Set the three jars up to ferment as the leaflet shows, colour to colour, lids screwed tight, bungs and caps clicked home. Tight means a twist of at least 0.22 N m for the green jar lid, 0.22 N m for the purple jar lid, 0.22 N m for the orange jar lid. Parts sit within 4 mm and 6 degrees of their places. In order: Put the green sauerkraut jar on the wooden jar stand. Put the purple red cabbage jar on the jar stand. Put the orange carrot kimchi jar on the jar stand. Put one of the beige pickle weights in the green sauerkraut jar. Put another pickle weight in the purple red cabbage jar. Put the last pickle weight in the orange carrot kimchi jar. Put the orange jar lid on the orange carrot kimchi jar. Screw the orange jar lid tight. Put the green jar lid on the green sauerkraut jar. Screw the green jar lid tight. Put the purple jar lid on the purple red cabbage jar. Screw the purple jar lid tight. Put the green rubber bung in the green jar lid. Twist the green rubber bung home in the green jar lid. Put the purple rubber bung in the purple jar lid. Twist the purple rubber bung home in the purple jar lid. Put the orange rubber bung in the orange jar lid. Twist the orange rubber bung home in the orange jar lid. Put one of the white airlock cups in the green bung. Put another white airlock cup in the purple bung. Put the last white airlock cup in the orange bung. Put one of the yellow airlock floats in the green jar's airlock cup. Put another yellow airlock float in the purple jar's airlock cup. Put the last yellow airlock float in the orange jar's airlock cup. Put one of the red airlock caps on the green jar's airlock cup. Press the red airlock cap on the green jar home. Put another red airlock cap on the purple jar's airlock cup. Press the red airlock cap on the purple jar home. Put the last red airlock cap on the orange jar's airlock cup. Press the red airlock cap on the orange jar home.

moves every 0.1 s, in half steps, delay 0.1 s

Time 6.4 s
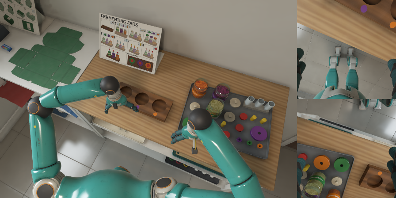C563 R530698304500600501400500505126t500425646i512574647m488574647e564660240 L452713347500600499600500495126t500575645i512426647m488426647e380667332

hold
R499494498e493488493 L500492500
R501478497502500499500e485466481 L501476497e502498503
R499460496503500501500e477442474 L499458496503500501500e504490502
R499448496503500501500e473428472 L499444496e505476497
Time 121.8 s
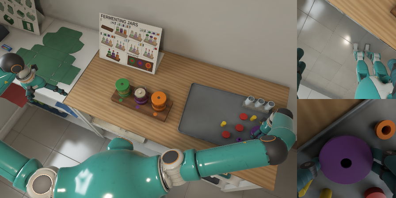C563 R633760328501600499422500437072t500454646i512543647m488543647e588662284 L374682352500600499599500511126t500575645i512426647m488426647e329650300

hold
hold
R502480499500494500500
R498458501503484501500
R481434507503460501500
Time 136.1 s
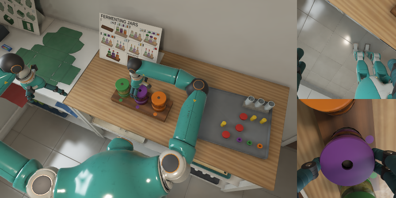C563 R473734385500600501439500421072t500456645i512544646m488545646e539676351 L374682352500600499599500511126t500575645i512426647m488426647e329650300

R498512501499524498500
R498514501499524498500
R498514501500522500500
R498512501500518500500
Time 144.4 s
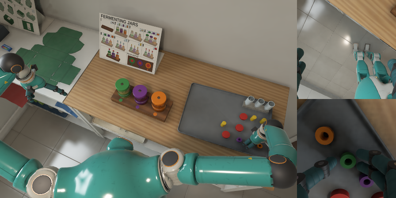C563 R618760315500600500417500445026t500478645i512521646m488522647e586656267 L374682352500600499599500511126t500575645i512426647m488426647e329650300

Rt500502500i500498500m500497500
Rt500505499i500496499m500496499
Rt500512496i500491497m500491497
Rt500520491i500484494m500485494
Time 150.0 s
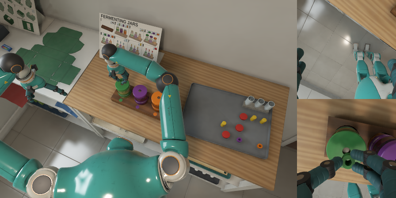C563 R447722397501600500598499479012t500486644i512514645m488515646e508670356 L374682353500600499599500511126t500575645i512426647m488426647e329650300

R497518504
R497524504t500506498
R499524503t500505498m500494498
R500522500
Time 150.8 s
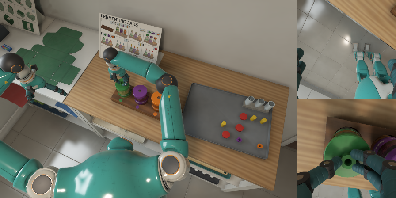C563 R446729398501600500598499479014t500485645i512514646m488516646e508673357 L374682353500600499599500511126t500575645i512426647m488426647e329650300

Rt500509496
R500500500
R500502500t500508497
hold
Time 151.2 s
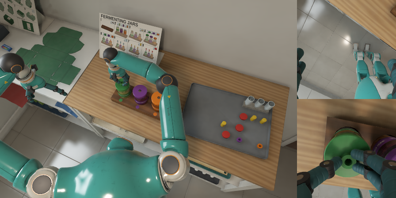C563 R446729398501600500598499479014t500485644i512515646m488516646e508674357 L374682353500600499599500511126t500575645i512426647m488426647e329650300

R500502500t500510496i500494497m500490496
Ri500494498
hold
Rt500511495i500493498m500490496
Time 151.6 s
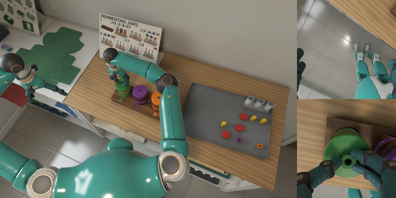C563 R446729398501600500598499479014t500485644i512514646m488516646e508674357 L374682352500600499599500511126t500575645i512426647m488426647e329650300

Rt500509496i500495498m500492497
Rt500503499i500498499m500497499
Rt500499500i500501500m500501500
Rt500498500i500502500m500502500
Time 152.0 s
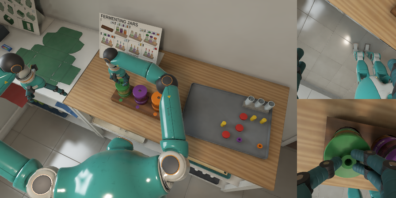C563 R446729398501600500598499479015t500484645i512515646m488517646e508674357 L374682353500600499599500511126t500575645i512426647m488426647e329650300

Rt500497500i500503500m500503500
hold
Rt500498500i500502500
hold
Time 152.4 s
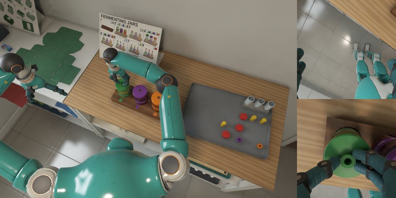C563 R446729398501600500598499479021t500481645i512518646m488520646e508674357 L374682353500600499599500511126t500575645i512426647m488426647e329650300

Rm500499500
R500498500
hold
R502496499t500499500i500501500m500501500
R505496497t500498500i500502500
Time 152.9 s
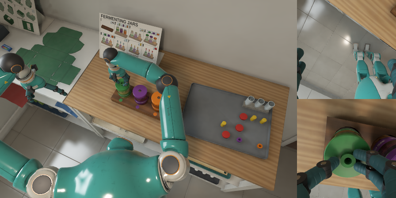C563 R446729398501600500598499479022t500480645i512519646m488519646e508673357 L374682353500600499599500511126t500575645i512426647m488426647e329650300

Rt500498501i500502501
Rm500501501
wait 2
Rt500504500i500495500m500496500
Rt500505500m500494500
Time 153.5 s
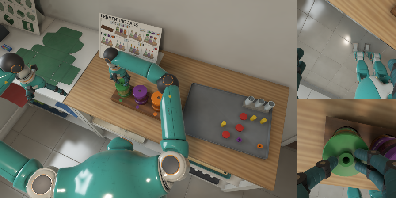C563 R447728397501600500598499479026t500478646i512521647m488521647e509673357 L374682353500600499599500511126t500575645i512426647m488426647e329650300

Rt500503500i500498500m500498500
Rt500509497i500493498m500493498
R500500500500504500500t500517492i500487495m500487495
R501502502500522500500t500522489i500483493m500484493
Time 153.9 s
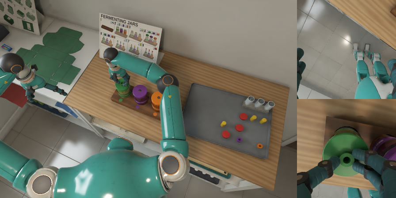C563 R447728397501600500598500479015t500483645i512515646m488515646e508673357 L374682353500600499599500511126t500575645i512426647m488426647e329650300

R503504501500546500500t500514494i500491496m500490496
R501506502500568500500t500508498i500494498m500493498
R501506502500584500500t500506498i500495498m500495498
R501506502502592499500t500504499i500496499m500496499
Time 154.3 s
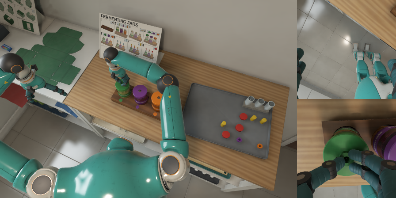C563 R447728398500600500583500444005t500490643i512511645m488512645e508673356 L374682352500600499599500511126t500575645i512426647m488426647e329650300

R503506501502592499500t500501499i500498499m500498499
R503504501500592500500t500499501i500500501m500499500
R503504501500594500500t500497501i500502500m500501500
R500504500500584500500m500499500
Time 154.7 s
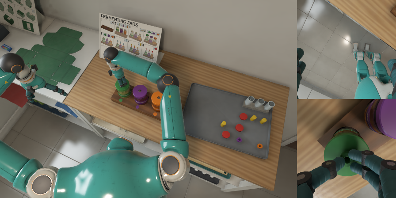C563 R447728398500600500531500405006t500489643i512511645m488513646e509672356 L374682353500600499599500511126t500575645i512426647m488426647e329650300

R500504500500568500500t500498501i500501500
R501504502500544500500t500500501i500499500
R503504501499520498500t500503500i500496500m500496499
hold
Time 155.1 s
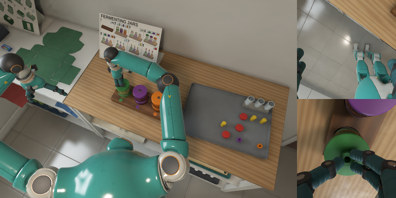C563 R447728398500600500489500401007t500489643i512513645m488513646e509672356 L374682352500600499599500511126t500575645i512426647m488426647e329650300

Rt500501500i500498499m500497499
R503504501500500500500t500498501i500500499m500499500
Rt500497501i500501500
R503502501t500496501m500500501
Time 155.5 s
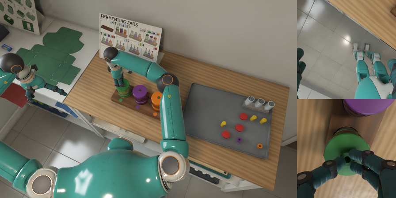C563 R447728398500600500488500401006t500490643i512512645m488513646e509671356 L374682352500600499599500511126t500575645i512426647m488426647e329650300

Rt500495502i500502501m500501500
Rt500492502i500505501m500504500
Rt500491502i500507501m500507500
Rt500492501i500507501m500507501
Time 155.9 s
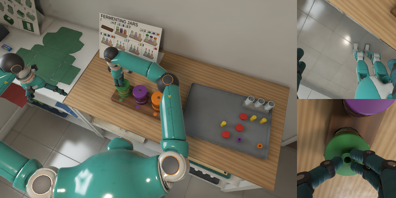C563 R447728398500600500488500401016t500483645i512516646m488516646e509672356 L374682353500600499599500511126t500575645i512426647m488426647e329650300

R500500500i500505500m500507500
Rm500503500
hold
Rt500498500i500502500m500501500
R500486500t500495500i500505500m500504500
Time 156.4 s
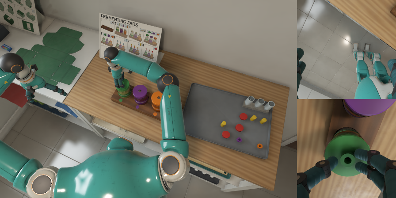C563 R447728398500600500488500401026t500478646i512521647m488521646e509672356 L374682352500600499599500511126t500575645i512426647m488426647e329650300

R502466499500498500500t500496500
R518444491500494500500
R539432479500492500500
R567448468500490500500
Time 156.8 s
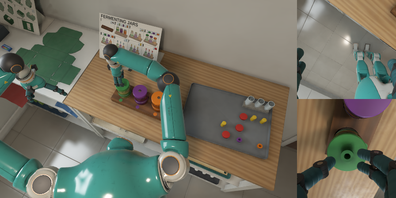C563 R450719397500600500491500400034t500474646i512525647m488525646e513666355 L374682353500600499599500511126t500575645i512426647m488426647e329650300

R589482458498488501500
R600508453498488501500
R600514453498488501500
R599516451497488499500
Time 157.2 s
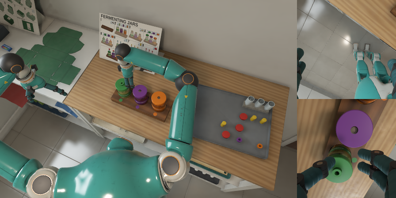C563 R468716388500600501500501400035t500474646i512526647m488525646e536665351 L374682353500600499599500511126t500575645i512426647m488426647e329650300

R599518451497490499500
R599516451497490499500
R599516451498488501500
R599516451498488501500
